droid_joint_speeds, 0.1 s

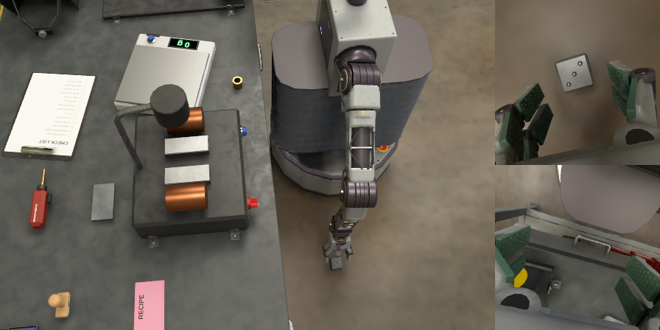R joints 127 38 -74 116 -44 108 -90, 296 -72 990, 0 0 -100, 0 100 0, 112. L joints 11 64 -102 75 2 -25 5, 65 574 84, 1 25 -97, 100 2 1, 82. Torso joints 16. Camera 425 1177 2134, 0 -47 -89, -100 8 -4

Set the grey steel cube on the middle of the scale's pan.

[0.00, 0.00, 0.00, 0.00, 0.00, 0.00, 0.00, 0.00, -0.17, -0.20, 0.18, -0.77, -0.14, 1.18, 0.08, 0.27, 0.000]
